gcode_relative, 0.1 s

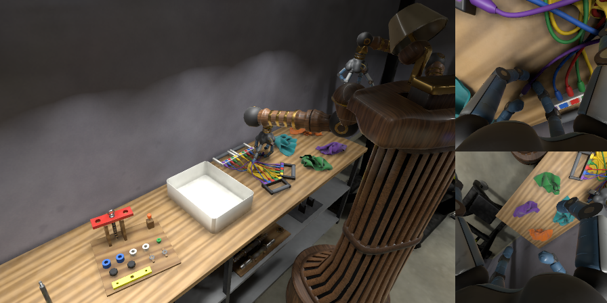R 570 -153 526, 0 0 -100, 88 47 0, 163, tips 0 -148 155, 79 1 179, 0 35 132, -80 0 179. L 705 305 17, -3 5 -100, -68 73 6, 163, tips 0 149 155, 18 0 177, 0 -34 132, -18 0 178. Base. Camera -903 1095 1170, 80 -26 -54, -28 -96 5

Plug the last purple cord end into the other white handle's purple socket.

T1 G91 G1 X0.0 Y0.0 Z0.0 A0.0 B0.0 C0.0 S162.7
T2 M100 (index) 2.7 0.0 1.8
T2 M100 (ring) -2.4 -0.1 1.4
